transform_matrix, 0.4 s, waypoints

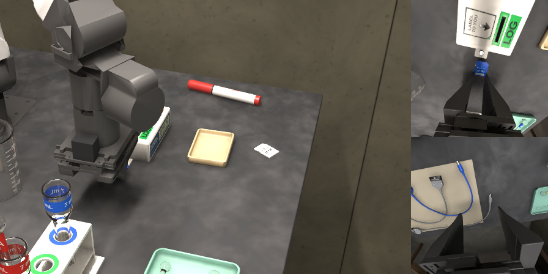R 399 -297 127, -1 5 -100, -4 100 5, 75. L 306 230 22, -1 0 -100, 100 1 -1, 23. Camera 604 -421 579, -20 79 -57, 97 26 2
right matrix: -0.999 -0.040 -0.014 0.399 -0.040 0.998 0.050 -0.297 0.012 0.050 -0.999 0.127; gripper: 0.075
left matrix: -0.012 1.000 -0.006 0.306 1.000 0.012 0.003 0.230 0.003 -0.006 -1.000 0.022; gripper: 0.023

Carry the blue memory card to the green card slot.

right matrix: -0.999 -0.040 -0.014 0.399 -0.041 0.998 0.050 -0.297 0.012 0.050 -0.999 0.127
left matrix: -0.006 1.000 -0.007 0.306 1.000 0.006 0.003 0.230 0.003 -0.007 -1.000 0.014; gripper: 0.038
